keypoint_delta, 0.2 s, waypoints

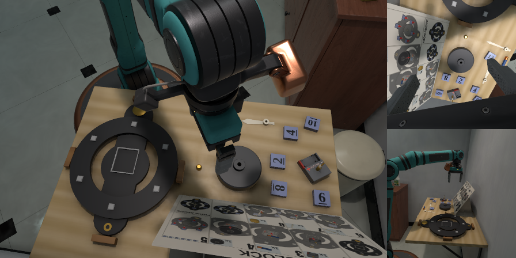R 13 425 213, -1 100 0, -35 0 94, 110. Base. Camera 741, -2 88 47, 100 3 0

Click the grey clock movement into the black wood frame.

R500500500500500500500500500 B529499524
